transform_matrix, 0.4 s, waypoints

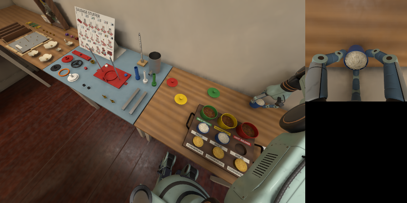R 632 -189 50, 0 0 -100, 51 86 0, 53, tips 0 -35 146, 30 17 146, -30 17 146. Base. Camera 33 242 613, 42 24 -88, 50 -87 0
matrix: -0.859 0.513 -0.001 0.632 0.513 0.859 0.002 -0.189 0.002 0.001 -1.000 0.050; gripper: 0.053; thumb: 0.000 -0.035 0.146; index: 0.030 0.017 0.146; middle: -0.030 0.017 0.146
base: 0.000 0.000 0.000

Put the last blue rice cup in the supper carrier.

matrix: -0.837 0.547 0.007 0.610 0.547 0.837 -0.001 -0.185 -0.006 0.003 -1.000 0.115; gripper: 0.038; thumb: 0.000 -0.028 0.145; index: 0.019 0.012 0.143; middle: -0.019 0.011 0.144
